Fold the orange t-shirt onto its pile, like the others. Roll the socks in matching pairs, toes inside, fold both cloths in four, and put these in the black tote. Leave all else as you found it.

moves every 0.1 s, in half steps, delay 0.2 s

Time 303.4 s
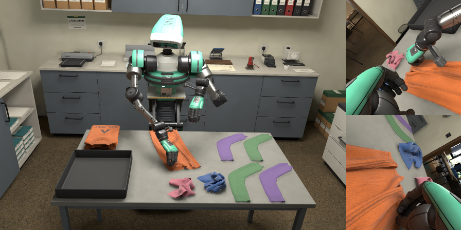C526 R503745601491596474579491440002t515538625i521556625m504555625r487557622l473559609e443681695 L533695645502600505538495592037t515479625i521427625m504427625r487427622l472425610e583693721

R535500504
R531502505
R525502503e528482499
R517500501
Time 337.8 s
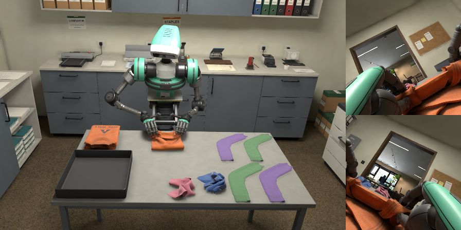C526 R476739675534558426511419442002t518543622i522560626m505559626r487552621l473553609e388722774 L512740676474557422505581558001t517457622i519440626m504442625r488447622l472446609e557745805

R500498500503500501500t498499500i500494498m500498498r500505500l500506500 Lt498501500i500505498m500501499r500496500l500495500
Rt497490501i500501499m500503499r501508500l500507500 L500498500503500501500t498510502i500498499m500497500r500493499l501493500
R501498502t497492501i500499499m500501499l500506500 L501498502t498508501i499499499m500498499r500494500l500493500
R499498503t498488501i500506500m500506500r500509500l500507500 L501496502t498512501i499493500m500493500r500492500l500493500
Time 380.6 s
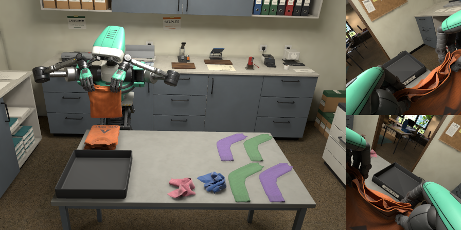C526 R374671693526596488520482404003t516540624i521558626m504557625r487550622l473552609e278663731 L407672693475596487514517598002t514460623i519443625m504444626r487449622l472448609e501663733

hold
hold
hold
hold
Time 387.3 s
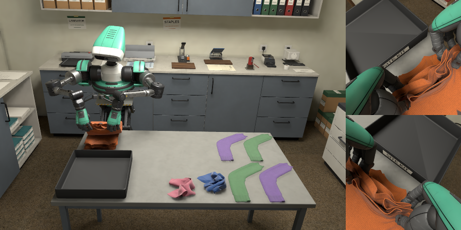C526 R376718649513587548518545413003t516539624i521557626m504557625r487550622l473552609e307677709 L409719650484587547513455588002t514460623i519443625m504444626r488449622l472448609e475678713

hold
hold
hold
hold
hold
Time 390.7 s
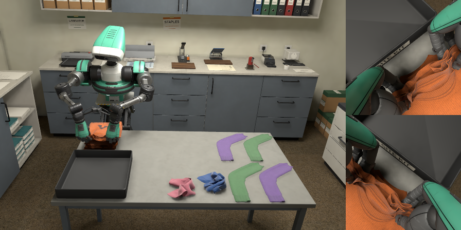C526 R376731643511579561516559421003t516539624i520557626m504557626r487550622l473552609e323681705 L409732643486579560511441580002t515461623i520443625m504445625r487449622l472448609e459682708

R497492507t499492500i500505499m500506499r500508500l500507500 L501490506t500509501i501494500m500493500r500492500l500492500
R497492507t499495500i500504499m500503500r500503500l500505500 L500490507t500506500i500497500m500497499r500496500l500495500
R499492506t499491500i500508500m500507501r500507500l500508500 L499492506t500508500i500494500m500494500r500493500l500493500
R500492504t500497500i500503500m500503500r500503500l500504500 L500492504t500501500i500499500m500499500r500498500l500497500
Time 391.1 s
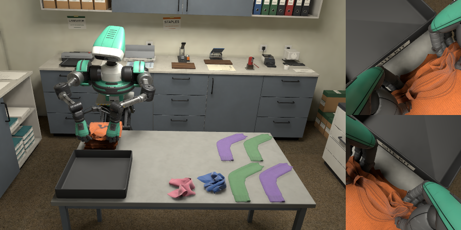C526 R376729644510579561516559421013t515533624i521560625m504561625r487561622l472562609e321681705 L409730644486579560511441580013t515467625i521439625m504439626r487439621l472439609e461681709

R499492503t500495500i500506500m500506500r500507500l500507500 L501494502t500505500i500494500m500494500r500493500l500493500
R498494501t501498500i500502500m500503500r500503500l500503500 L501494502t500502500i500498500m500498500r500497500l500497500
R498494497t500495500i500506500m500506500r500506500l500506500 L501496497t500507500i500493500m500493500r500493500l500493500
R499496494 L501496494
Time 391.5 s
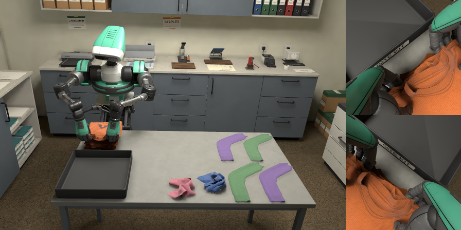C526 R376728645510579561516559421025t515527624i521567625m504567625r487567622l472569609e320680705 L409729645486579560511441580023t515472624i521434625m504434625r487434621l472432609e462681709

Rm500503500 Le492510498
L501498497e488528500
Le485538502
R500498500 Le482538504
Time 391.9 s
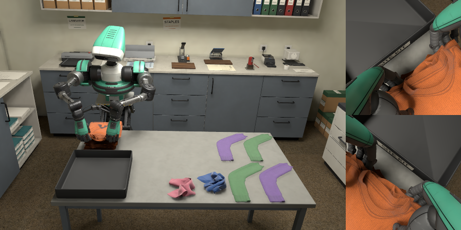C526 R376727644510579561516559421033t515523624i521572625m504571625r487572622l472574609e321680705 L409728644487579560511441580034t515478624i521429625m504429625r487428621l472427609e460683709

Le479536504
Le477534505
Le473534505
L500498500500500500500e470530504
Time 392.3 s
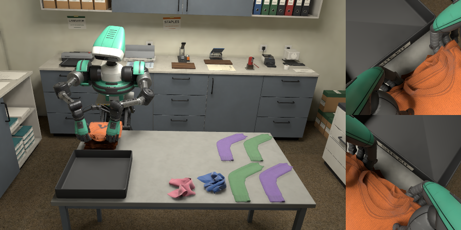C526 R376727644510579561516559421034t515523624i521572625m504571625r487572622l472574609e321680705 L409728644486579560511441580034t515478624i521429625m504428625r487428621l472427609e457689709

Le468528505
L501500502e466526506
Le464522506
Le462518507
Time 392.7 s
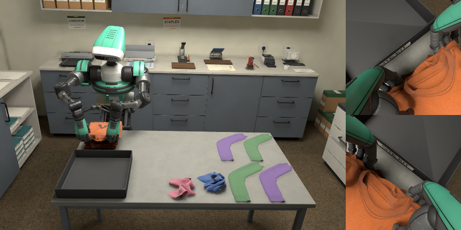C526 R376727644510579561516559421034t515523624i521572625m504571625r487572622l472574609e321680705 L409728644486579560512441580034t515478624i521429625m504428625r487428621l472427609e451696710

L500500500e461516505
Le461512505
R501498497t500498500i500501500m500502500r500502500l500502500 L501500497t500502500i500498500m500498500r500498500l500498500e469504503
R501496490 L501498490e486488497
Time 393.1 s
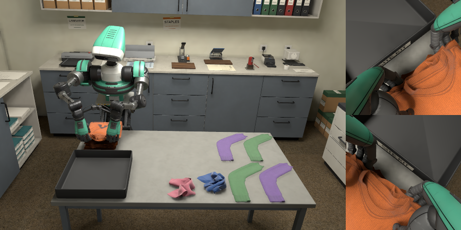C526 R376727644510579561516559421034t515523624i521572625m504571625r487572622l472574609e321680705 L409728644486579560512441580034t515478624i521429625m504428625r487428621l472427609e443700712

R502498485 L502498485i500499500m500499500e499474491
R502498480 L501498478e503466489
R503500477 L500498477e502460487
R501500476 L500498477
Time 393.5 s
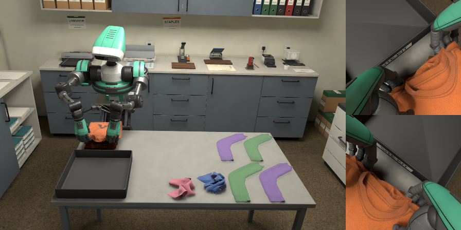C526 R376727641510579561516559421037t514521624i521573625m504573625r487574622l472575609e325679704 L410728642486579560512441580038t515480624i521427625m504427625r487426621l472425609e439696710

R500496477 L503494477
R502494480 L501494478
R503490482 L501490478
R501486483 L501484483e478404495
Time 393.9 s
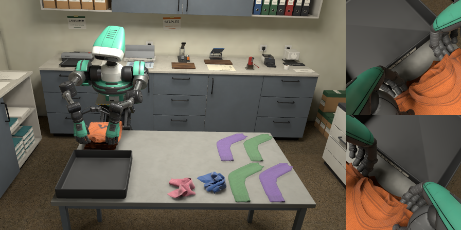C526 R376727637511579561516559421037t514521624i521573625m504573625r487574622l472575609e332677704 L410728637486579560512441580038t515480624i521427625m504427625r487426621l472425609e438688708

R499486491e553480505 L502484492e479412501
L500492500e488452503
Le497486502
hold
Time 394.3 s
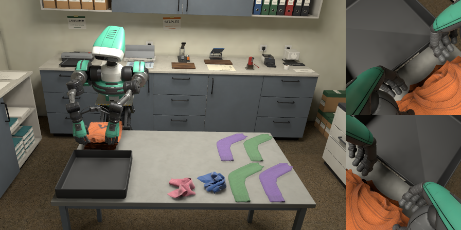C526 R376724633511579561516559421037t514521624i521573625m504573625r487574622l472575609e344673704 L410725634486579560512441580038t515480624i521427625m504427625r487426621l472425609e434669708

hold
hold
R501490497496500500500 L499490494494500501500e516552495
R497482499490500499500 L500482496489500502500e531604500
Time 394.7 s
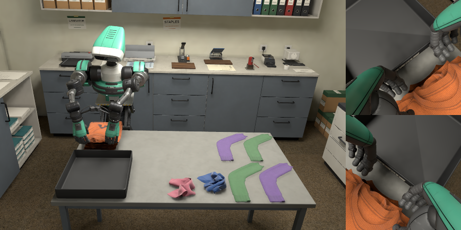C526 R376724633511579561516559421037t514521624i521573625m504573625r487574622l472575609e343674704 L410725634486579560512441580038t515480624i521427625m504427625r487426621l472425609e434669708

R494476506485500498500 L506478510485500502500e540622508
R492472517478500495500 L509472523479500501500e547614516
R491460524474500495500 L509462530475502501500e550588521
R490458530474500495500 L509460534475502501500e551566522
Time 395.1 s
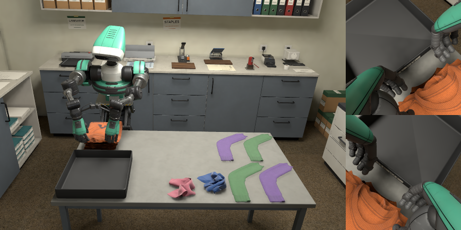C526 R376721633511584554517552416037t514521624i521573625m504573625r487574622l472575609e325675704 L410721634485584552512449585038t515480624i521427625m504427625r487426621l472425609e442692709

R491458536475498497500e418488522 L511460540477502500500e555548520
R488466542479498501500 L512466547480502498500e559534520
R486466551482498502500 L514468553483502499500e565522521
R483468560485498502500 L514468562485502498500e563520522
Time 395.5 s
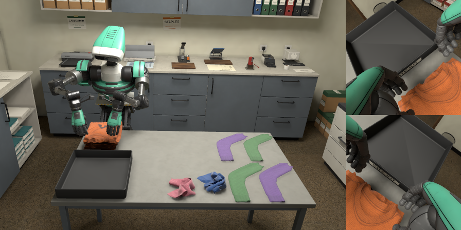C526 R373713639513592536518534407037t514521624i521573625m504573625r487574622l472575609e306673709 L412713641486592535513466593038t515480624i521427625m504427625r487426621l472425609e454703714

R481468568485498502500 L515468571485502498500e567516525
R479470576485498502500 L516468579485502498500e579504529
R477468585484498500500 L518470587486502497500e591490533
R476472595485498502500 L520472598486502497500e597478539
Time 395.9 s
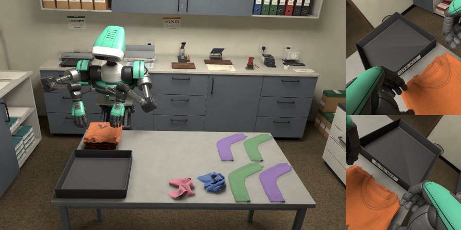C526 R369707652511596524518522404037t514521624i521573625m504573625r487574622l472575609e292672717 L415707654488597523514479597038t515480624i521427625m504427625r487426621l472425609e469707719

R477476592485498502500 L521476595486502497500e591472541
R479482574489498502500 L517482577490502499500e571472536
R485490549494498501500 L510490550494500499500e545478524
R494494520 L505496520e521486511
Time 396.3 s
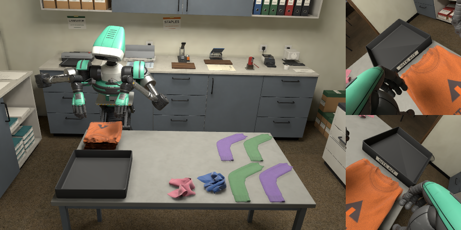C526 R365702669510599513518511402037t514521624i521573625m504573625r487574622l472575609e282671726 L419702671491599512515489598038t515480624i521427625m504427625r487426621l472425609e484703726

L502498503
hold
hold
hold
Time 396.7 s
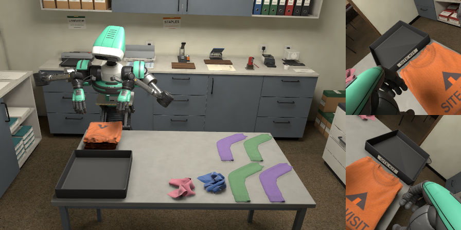C526 R363700675509599510519508402037t514521624i521573625m504573625r487574622l472575609e278670730 L421701677492599510515492599038t515480624i521427625m504427625r487426621l472425609e490700729

hold
B500502500
B501506500
B501510500
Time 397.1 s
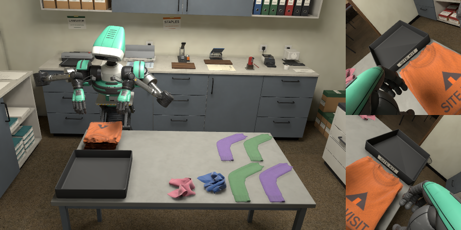C526 R363700675509599510519508402037t514521624i521573625m504573625r487574622l472575609e279670730 L421700677491599510515491599038t515480624i521427625m504427625r487426621l472425609e490700729

B501515500
B502520501
B503525501
R503500501 B503529501
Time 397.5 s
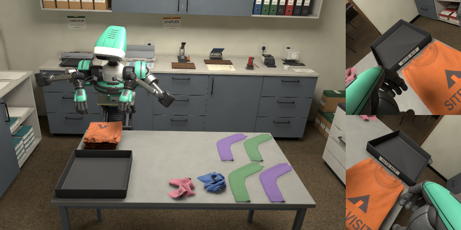C526 R367701674509599510519508402037t514521624i521573625m504573625r487574622l472575609e282670729 L424701677492599510515491599038t515480624i521427625m504427625r487426621l472425609e494700728

B503533500
B503538500
B503542501
B504546501
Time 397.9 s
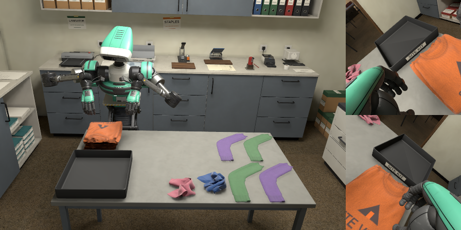C526 R381701673509599510519508402037t514521624i521573625m504573625r487574622l472575609e299670728 L439700676491599510515491599038t515480624i521427625m504427625r487426621l472425609e510700727

B505549501
B505552501
B505555501
B505559501
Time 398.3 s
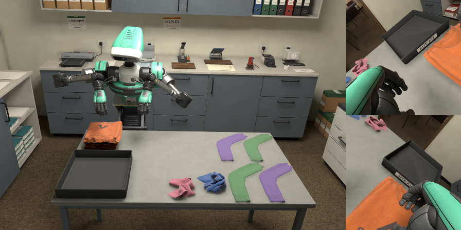C526 R402701672509599510520508402037t514521624i521573625m504573625r487574622l472575609e320670727 L460700675491599510514491599038t515480624i521427625m504427625r487426621l472425609e532700727

B505562501
B505564502
B506566502
B506568501
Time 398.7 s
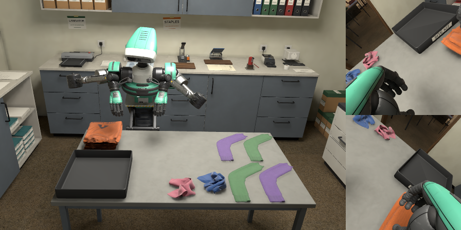C526 R428701671509599510520508402037t514521624i521573625m504573625r487574622l472575609e347670725 L486700674491599510514491599038t515480624i521427625m504427625r487426621l472425609e558700726

B506569501
B506571501
B507572502
B507572502
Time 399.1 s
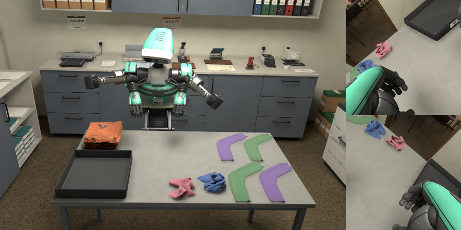C526 R454701669509599510520509402037t514521624i521573625m504573625r487574622l472575609e369670723 L512701672491599510514491599038t515480624i521427625m504427625r487426621l472425609e581700725

B506572502
B506573501
B507573501
B507572501
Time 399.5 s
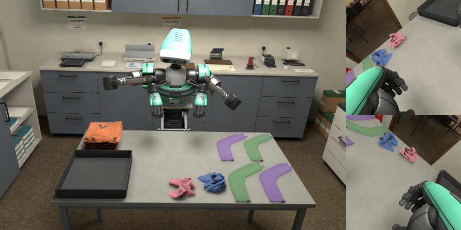C526 R490701668509599511521509403037t514521624i521573625m504573625r487574622l472575609e409670721 L548701671491599510513491599038t515480624i521427625m504427625r487426621l472425609e620700724

B506570501
B506569501
B506568502
B506566502
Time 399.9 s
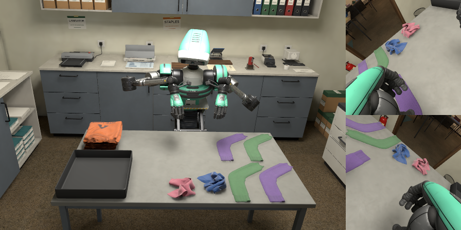C526 R518701666508599511521509403037t514521624i521573625m504573625r487574622l472575609e432670720 L576701670491599510513491599038t515480624i521427625m504427625r487426621l472425609e644700723

B505564501
B505561501
B505558501
B505555501
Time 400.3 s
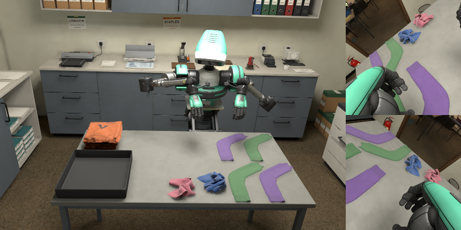C526 R547701665508599511522509403037t514521624i521573625m504573625r487574622l472575609e461670718 L605701669491599510512491599038t515480624i521427625m504427625r487426621l472425609e673700722

B505553501
B505549501
B504545501
B503541501
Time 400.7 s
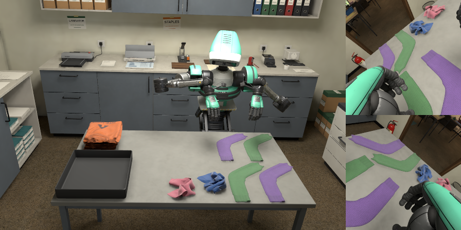C526 R572701664508599511522509403037t514521624i521573625m504573625r487574622l472575609e485670717 L629701668491599510512491599038t515480624i521427625m504427625r487426621l472425609e697700722

B503537501
B503533501
B503529501
B502525500
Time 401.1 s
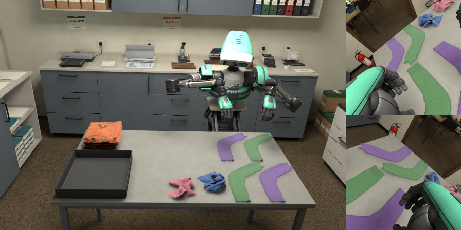C526 R592700664508599511522508403037t514521624i521573625m504573625r487574622l472575609e507670716 L650700668491599510512491599038t515480624i521427625m504427625r487426621l472425609e719700721

B502520500
B501515500
B501510500
B501505500
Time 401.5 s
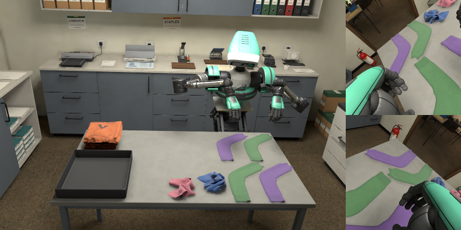C526 R602701663508599511522509403037t514521624i521573625m504573625r487574622l472575609e516670715 L660701667491599510512491599038t515480624i521427625m504427625r487426621l472425609e728700721

hold
hold
hold
hold
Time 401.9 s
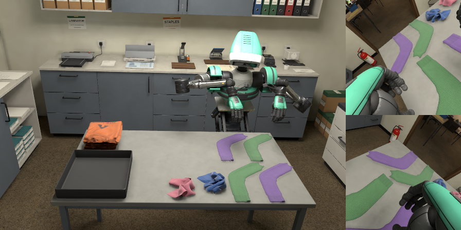C526 R604701663508599511522509403037t514521624i521573625m504573625r487574622l472575609e518670715 L662701667491599510512491599038t515480624i521427625m504427625r487426621l472425609e729700721

hold
hold
hold
hold
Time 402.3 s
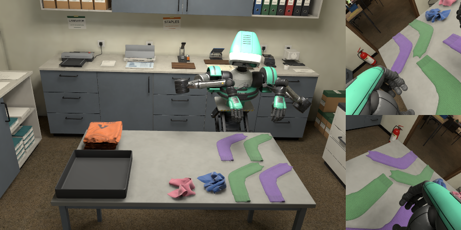C526 R604701663508599511522508403037t514521624i521573625m504573625r487574622l472575609e518670715 L662700667491599510512491599038t515480624i521427625m504427625r487426621l472425609e729700721

B502501505
B508502519
B515504537
B520507550
B522508554
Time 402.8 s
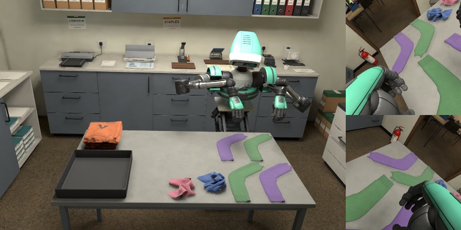C526 R607700662509599510524508403037t514521624i521573625m504573625r487574622l472575609e520670712 L664700667491599509509492599038t515480624i521427625m504427625r487426621l472425609e731700722

B520507548
B514504534
B505502516
hold
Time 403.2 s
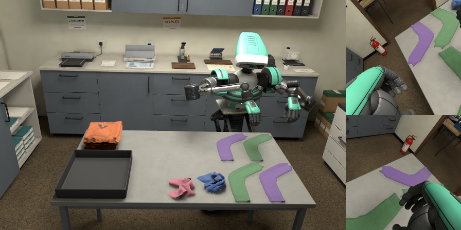C526 R630701651506599512539509408037t514521624i521573625m504573625r487574622l472575609e535670688 L686701665489599508494491599038t515480624i521427625m504427625r487426621l472425609e742700730

hold
hold
hold
hold
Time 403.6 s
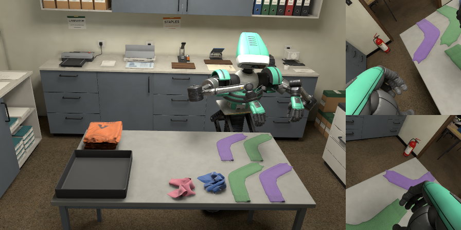C526 R633700651506599512541508409037t514521624i521573625m504573625r487574622l472575609e538670684 L688700666489599508492491599038t515480624i521427625m504427625r487426621l472425609e744700732

hold
hold
R500506484500502500500 L494506487499504498500
R500516462498506501500 L488516470499510498500
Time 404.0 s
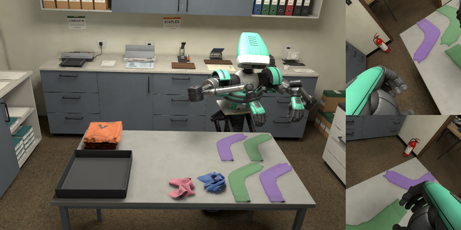C526 R633701650506599512541509409037t514521624i521573625m504573625r487574622l472575609e538670684 L689701665489599508492491599038t515480624i521427625m504427625r487426621l472425609e744700732

R502526442497510499500 L483526454497516499500
R504532430497510499500 L481532442496520498500
R503534425497510499500 L478534438496522498500
R502534423497512499500 L478534438494522499500
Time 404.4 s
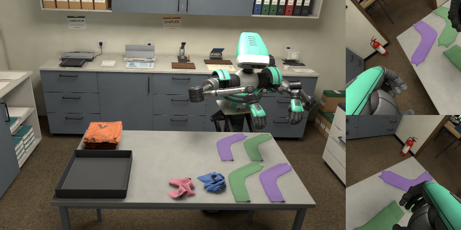C526 R633704643507599511537508408037t514521624i521573625m504573625r487574622l472575609e540672683 L687704660491599508498492600038t515480624i521427625m504427625r487426621l472425609e742701730

R502534423496512498500 L478534438494520499500
R502534423496512498500e528506485 L478534438494520499500
R502534423496512500500 L478534438496522498500
R502530423496512500500 L478534438496522498500
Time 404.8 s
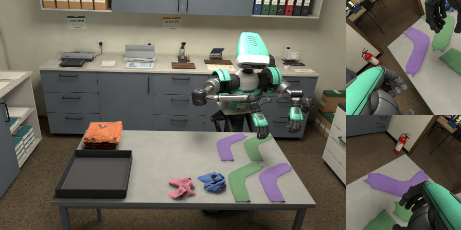C526 R634711626508599509530506405037t514521624i521573625m504573625r487574622l472575609e545675680 L682711647493600507514494599038t515480624i521427625m504427625r487426621l472425609e737703724

R503534425497512499500 L478534438494520499500
R502532423496512498500 L478534438493520497500
R502534423494512499500 L478534438493522497500
R502532423494512499500 L478532438494522499500
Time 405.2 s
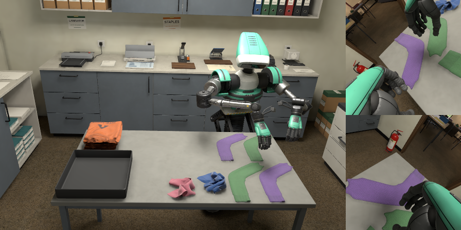C526 R634718610509599507521505402037t514521624i521573625m504573625r487574622l472575609e552677676 L677719633496600506530496595038t515480624i521427625m504427625r487426621l472425609e730703719

R505532424496512500500 L478532438494520499500
R505532424496512500500e559506485 L478534438494520499500
R504534422496514498500e566504485 L478534438494522499500
R503532425496512498500t501499500i500501500l500501500 L478532441496522498500i500499500l500499500
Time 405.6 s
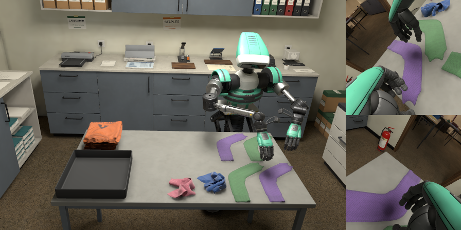C526 R635726591509599504512502401037t514521624i521573625m504573625r487574622l472575609e566680672 L672727618498600503546498589038t515480624i521427625m504427625r487426621l472425609e718700710

R502524442496510500500 L481524450496516498500
R502516461 L487516468496510498500
R502506480497504499500 L495508484
L500502496497502499500
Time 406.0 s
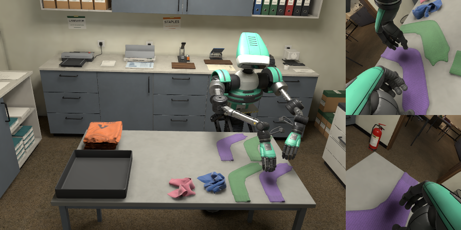C526 R635733577510599501504501400038t515520624i521573625m504573625r487574622l472576609e580682670 L668733607500600501558499582038t515480624i521426625m504427625r487426621l472424609e706696704

hold
hold
hold
hold
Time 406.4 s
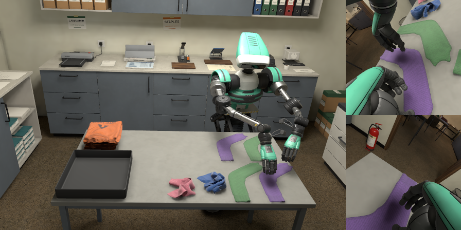C526 R635733575511599500503500400038t515520624i521574625m504573625r487574622l472576609e581682670 L668734605500600500559500580038t515480624i521426625m504427625r487426621l472424609e706695704

R500498500
R502498499
R502498499
hold
hold
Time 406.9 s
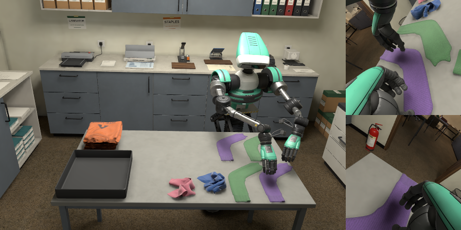C526 R636733575510599500503500400038t515520624i521574625m504573625r487574622l472576609e581682670 L668734605500600500559500581038t515480624i521426625m504427625r487426621l472424609e706695704

R496514498 L502514499
R493530497 L504530495
R493544497 L507544493
R493546497 L509544495
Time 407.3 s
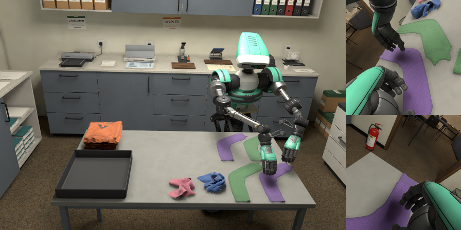C526 R635736575511599500503500400038t515520624i521574625m504573625r487574622l472576609e582683670 L668737605500600500559500581038t515480624i521426625m504427625r487426621l472424609e705696704

R494538499 L507538496
R498528501 L502528499
R501520502 L498520501
R501514502 L499514503
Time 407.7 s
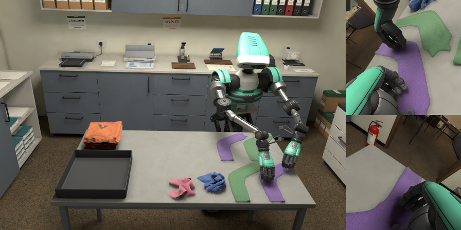C526 R634744574511599500503500400038t515520624i521574625m504573625r487574622l472576609e583686671 L670745604500600500559500581038t515480624i521426625m504427625r487426621l472424609e703698704

R500508500 L500508500
L502504499
R498502501 Lm500499500
hold
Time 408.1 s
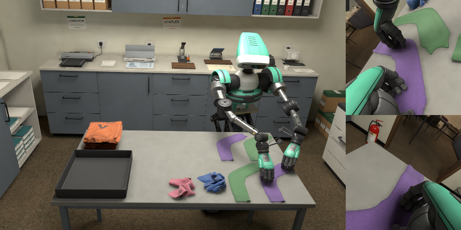C526 R634747574511599500503500400038t515520624i521574625m504573625r487574622l472576609e584688671 L670748604500600500559500581038t515480624i521426625m504427625r487426621l472424609e702699704

hold
Rm500501501
Li500501500
hold
L502502499
Lt501501500
R500502500
Rm499501500
hold
